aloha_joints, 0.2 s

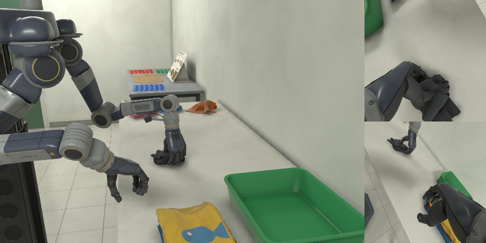R joints -29 -43 58 125 68 -69 -51, 280 -282 917, 8 5 -100, 85 53 9, 41, tips 15 19 124, 21 75 125, 4 75 125, -12 76 122, -27 78 110. L joints 16 27 -39 78 24 -93 -48, 450 127 824, -15 44 -88, -28 84 47, 32, tips 15 -21 125, 21 -69 126, 4 -69 125, -13 -68 122, -27 -71 109. Torso joints 650. Base. Camera 300 -1071 1377, 17 94 -31, 98 -18 -1
[0.272, 0.469, -0.678, 1.356, 0.412, -1.619, -0.836, 0.34, 0.015, -0.021, 0.125, 0.021, -0.069, 0.126, 0.004, -0.069, 0.125, -0.013, -0.068, 0.122, -0.027, -0.071, 0.109, -0.512, -0.756, 1.014, 2.188, 1.184, -1.197, -0.889, 0.43, 0.015, 0.019, 0.124, 0.021, 0.075, 0.125, 0.004, 0.075, 0.125, -0.012, 0.076, 0.122, -0.027, 0.078, 0.110, 0.650, 0.000, 0.000, 0.000]

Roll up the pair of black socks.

[0.278, 0.463, -0.678, 1.359, 0.409, -1.618, -0.842, 0.23, 0.015, -0.027, 0.125, 0.021, -0.063, 0.126, 0.004, -0.064, 0.125, -0.013, -0.062, 0.122, -0.027, -0.066, 0.109, -0.512, -0.756, 1.014, 2.188, 1.184, -1.197, -0.889, 0.43, 0.015, 0.019, 0.124, 0.021, 0.075, 0.125, 0.004, 0.075, 0.125, -0.012, 0.075, 0.122, -0.027, 0.077, 0.110, 0.650, 0.000, 0.000, 0.000]
